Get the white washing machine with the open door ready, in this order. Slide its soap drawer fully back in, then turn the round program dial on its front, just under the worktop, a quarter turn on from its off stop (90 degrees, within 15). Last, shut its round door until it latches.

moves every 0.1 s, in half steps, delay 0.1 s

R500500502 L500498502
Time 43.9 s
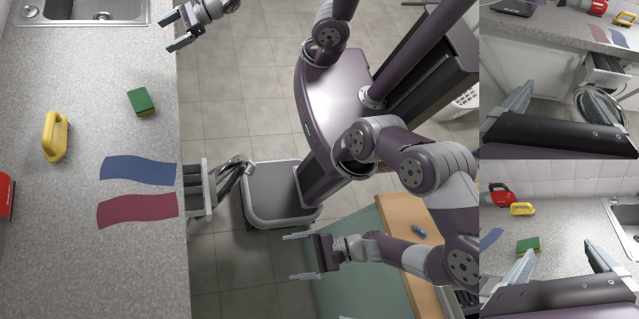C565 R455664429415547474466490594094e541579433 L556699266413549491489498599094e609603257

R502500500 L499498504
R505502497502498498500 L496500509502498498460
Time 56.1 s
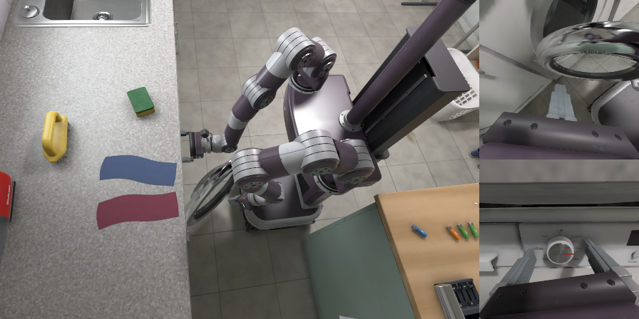C565 R457736366401500485486482597094e534672388 L521767323443582507562536570000e524656315

R504498501
R509498502
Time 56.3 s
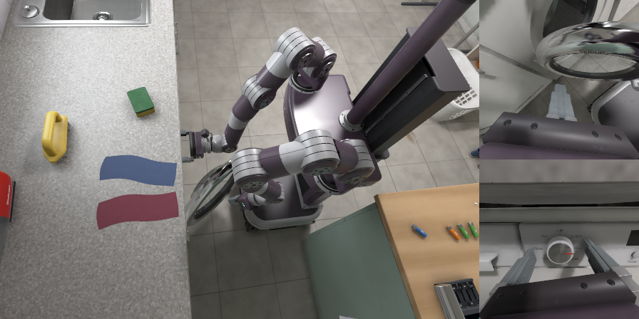C565 R457736366401500485486482597094e534672388 L521766324443582507562536570000e524656315

R519498504
R539498508
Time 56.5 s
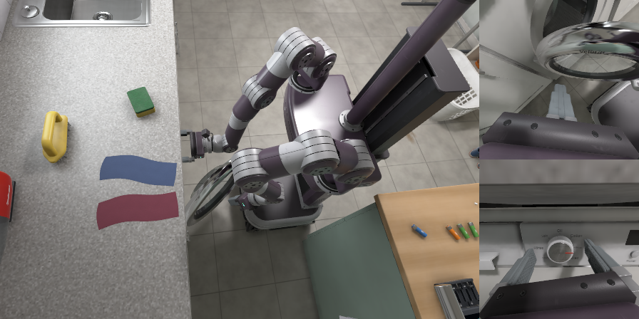C565 R458736366401500485486482597094e534671388 L521767324443582507562536570000e524656315

R549500520501500496500 L505502511500502500500
R551498536504504491500 L510508528502504500500
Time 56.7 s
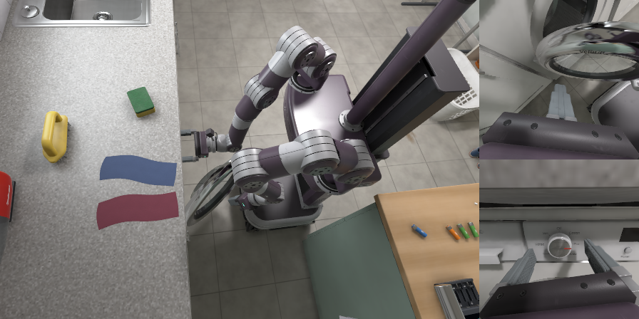C565 R463736367401501485485482597094e536670387 L521767324443582507562536570000e524656315

R543500558506508482500 L519516551504508499500
R534500579509510474500 L526524570506510499500
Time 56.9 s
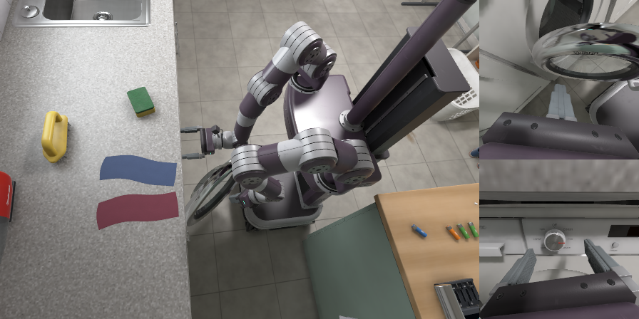C565 R469736374401509488487480597094e539664389 L523769329444582510564535568000e524659322

R526502591510512469500 L528526582508512498500
R525502595510512469500 L531528585508512498500
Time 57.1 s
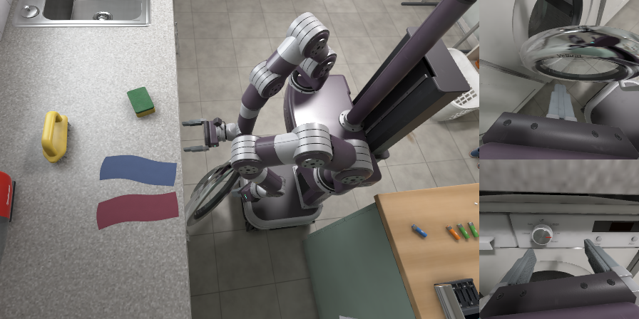C565 R471737381402517491487479597094e539660391 L525771336445582514566534567000e524661327

R525502597511512467500 L528526582508512498500
R527500594511512467500 L519520578508510500500
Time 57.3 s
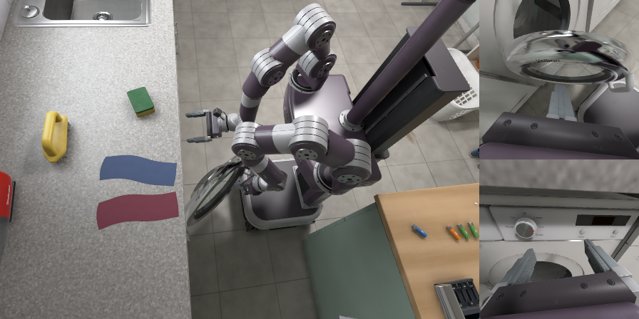C565 R475737394405532497489476596094e538650399 L528775347446582519570531564000e527667345

R527500594511514467500 L502514573509504502500
R527500594511514467500 L483508563507498505500
